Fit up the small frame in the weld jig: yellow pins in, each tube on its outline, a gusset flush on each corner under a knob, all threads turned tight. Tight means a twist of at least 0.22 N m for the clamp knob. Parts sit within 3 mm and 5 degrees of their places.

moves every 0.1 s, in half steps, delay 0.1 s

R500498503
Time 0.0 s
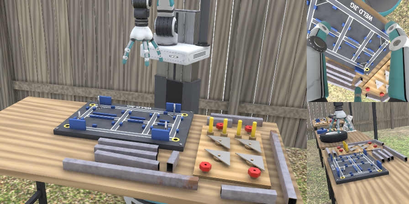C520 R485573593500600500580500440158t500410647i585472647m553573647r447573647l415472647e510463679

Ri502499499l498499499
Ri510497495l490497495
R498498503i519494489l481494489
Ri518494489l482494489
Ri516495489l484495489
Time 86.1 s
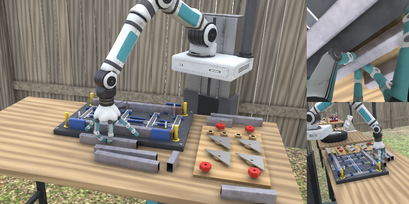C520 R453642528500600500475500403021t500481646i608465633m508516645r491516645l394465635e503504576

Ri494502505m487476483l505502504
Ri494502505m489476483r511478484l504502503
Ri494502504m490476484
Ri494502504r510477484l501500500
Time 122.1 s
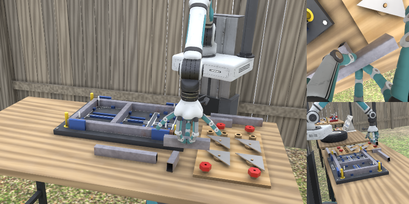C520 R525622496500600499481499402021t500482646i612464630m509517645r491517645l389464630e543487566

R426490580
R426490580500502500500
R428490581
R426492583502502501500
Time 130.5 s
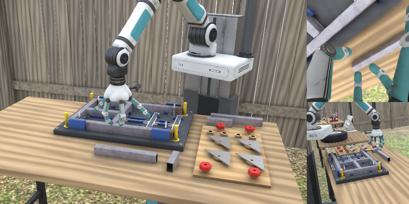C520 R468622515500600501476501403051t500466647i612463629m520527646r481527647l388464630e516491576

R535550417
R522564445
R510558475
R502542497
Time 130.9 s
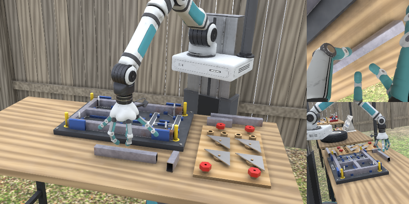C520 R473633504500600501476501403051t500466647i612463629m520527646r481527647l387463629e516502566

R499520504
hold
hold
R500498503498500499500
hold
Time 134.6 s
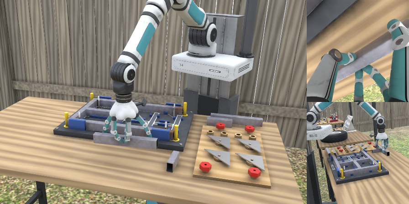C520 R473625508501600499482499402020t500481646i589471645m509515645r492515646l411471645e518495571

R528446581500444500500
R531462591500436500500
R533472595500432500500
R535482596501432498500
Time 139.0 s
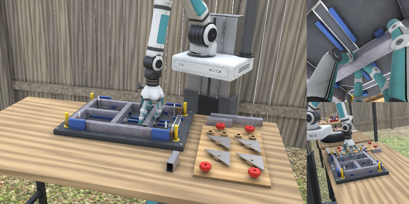C520 R498636574499600499597501476021t500480646i589471645m510515645r491514646l411471645e520476594

R500502503
Rm507475489r495471486
hold
hold
R500502503498500499500t500525484m501483492r500480490
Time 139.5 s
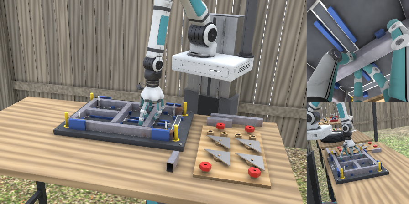C520 R498637574499600499597501476021t500480646i589471645m511515645r491515646l411471645e520477594

Rt500508496m500495498r500494498
Rt500499500m501500500r499500500
Rm501500500r499500500
Rt500499500m502500500r498500500
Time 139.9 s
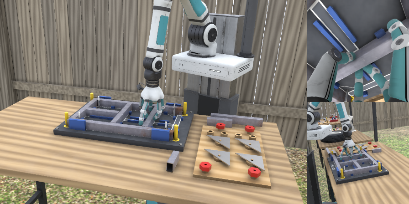C520 R498637574499600499597500476024t500478647i589471645m510516645r491516647l411471645e520477594

hold
Rt500497500i503499499m503502500r496502500l497499499
R499494502t500493499i510497495m506506500r492507499l490497495
R499482502t500492499i516495491m507508500r491509499l484495491
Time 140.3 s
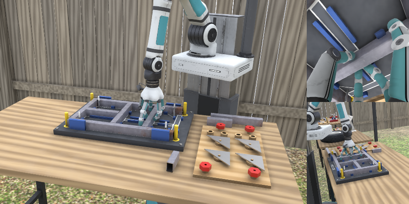C520 R498637574499600499597500476031t500475647i593470643m513518645r487519646l408470643e520477594

R500468503502500501500t500496500i515495490m504505501r495506500l485495490
R504446501i512496491r499502501l487495490
R510428493500502500500i509497493l491497493
R536434467500512500500t500501500i506498495l494498495
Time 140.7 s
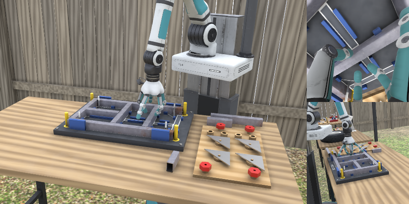C520 R499626573499600499597501475043t500470646i609465632m517524646r483524647l391464632e529470600

R561450438500522500500
R579466426500536500500l499500499
R588478428498548499500l497499497
R597488436500552497500
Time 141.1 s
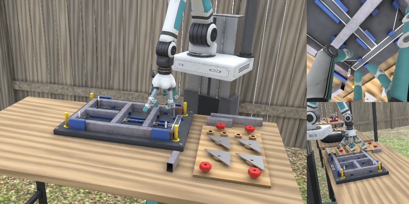C520 R515618558498600500587502451042t500471646i612464630m517524646r483524647l390464631e542466600

R602492443500554497500i501500499
R606496450498554499500
R609500460497554498500
R612502470498554496500
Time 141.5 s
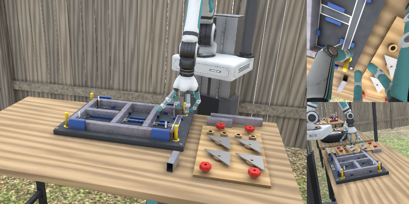C520 R541617546498600500556501417042t500471646i613464629m517524646r483524647l388464630e551466596

R614504478500554497500
R615508486500554497500
R617510495497554498500
R617512505497554498500
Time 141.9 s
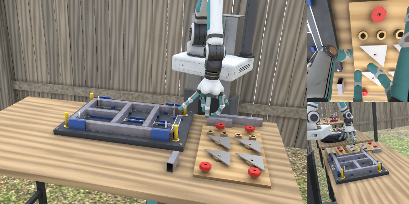C520 R563618543498600500524500403042t500471646i613464629m517524646r483524647l388464630e561467593

R617516512500552497500
R614522515501550496500
R609528516500548497500
R589536527500534497500
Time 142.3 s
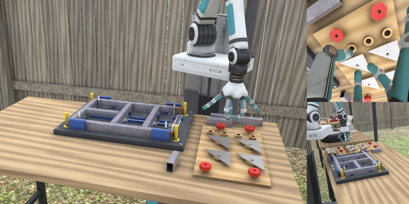C520 R591624546498600500483500402042t500471646i613464629m517524646r483524647l388464630e573470589

R564542534500520497500
R533542526500510497500
R511536513
R500522503
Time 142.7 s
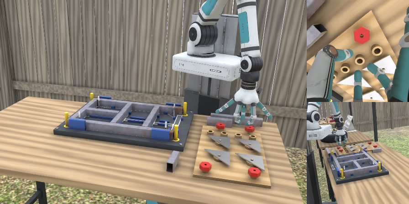C520 R598632550499600500476500403042t500471646i613464629m517524646r483524647l388464630e581474584

hold
hold
hold
hold
hold
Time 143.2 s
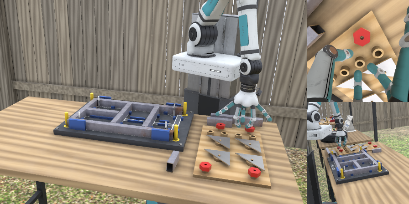C520 R598633550500600500477500403042t500471646i613464629m517524646r483524647l388464630e581475583

R499500502
hold
R500500500
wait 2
B499499500
B493496500
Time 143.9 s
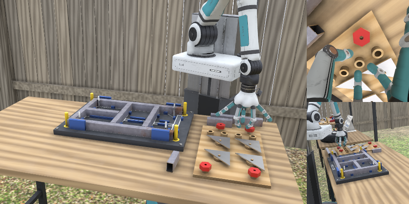C520 R598633549500600500477500403042t500471646i613464629m517524646r483524647l388464630e581475583

R498498503 B481489500
B468481499
B458474499
B453471499
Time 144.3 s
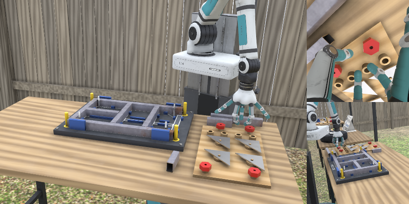C520 R599633564500600500476500403042t500471646i613464629m517524646r483524647l388464630e583475598

B453472499
B458475499
B466479500
B477486500
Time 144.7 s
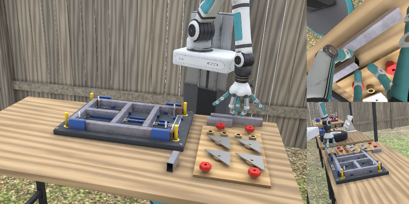C520 R601633586500600500476500403042t500471646i613464629m517524646r483524647l388464630e585475619

B490494500
hold
hold
hold
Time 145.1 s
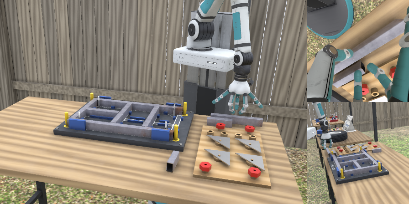C520 R601633588500600500476500403042t500471646i613464629m517524646r483524647l388464630e585475622

hold
hold
hold
hold
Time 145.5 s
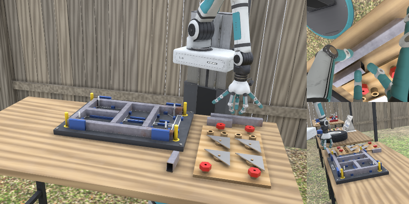C520 R601633589500600500476500403042t500471646i613464629m517524646r483524647l388464630e585475622

hold
R502510501t500503500m498498500r502497500l499500499
R502520501t500505500m497497500r503496500
R502526501m497497500r503495500
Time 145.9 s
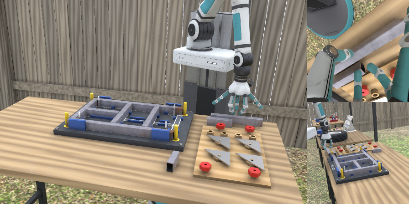C520 R602635589500600500476500403038t500474646i613464629m516522646r485522647l389464631e586477620

R500530503t500505500m497496500r503495500
R499528502t500504500m498496500r503495500
R499522502t500505500m498496500r503495500
R499512502t500505500m497496500r504495499
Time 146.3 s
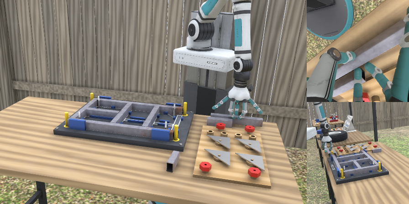C520 R602641589500600500476500403027t500479647i613464629m513518647r488517647l389464631e589481615

Rt500499500m497496500r500499499
Rt500512494i497500502m494492495r507490494l499500499
Rt500524485i494501505m489483488r513481487l502500501
Rt500532476i494502505m485477481r517474480l505501504
Rt500531477i494502505l506502505
